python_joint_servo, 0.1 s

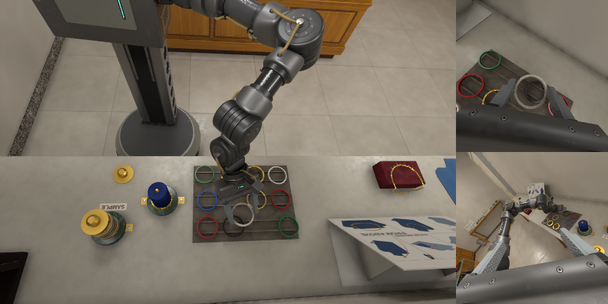R joints 116 20 -47 131 -66 2 -6, 329 64 514, 22 88 -42, 83 -39 -40, 110. L joints 104 52 -121 97 -56 -31 -22, 639 473 100, 56 28 -78, 46 -89 1, 65. Torso joints 735. Base. Camera 790 378 765, -45 6 -89, -5 99 9
right.servo_j([2.021, 0.345, -0.825, 2.279, -1.151, 0.028, -0.112])
right.gripper.move(0.110)
left.servo_j([1.818, 0.914, -2.106, 1.701, -0.970, -0.536, -0.386])
left.gripper.move(0.065)
torso.move(0.735)
base.move(0.000, 0.000, 0.000)

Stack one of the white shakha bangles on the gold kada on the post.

right.servo_j([2.023, 0.345, -0.824, 2.279, -1.151, 0.030, -0.112])
left.servo_j([1.870, 0.875, -2.070, 1.818, -1.076, -0.538, -0.296])
left.gripper.move(0.062)
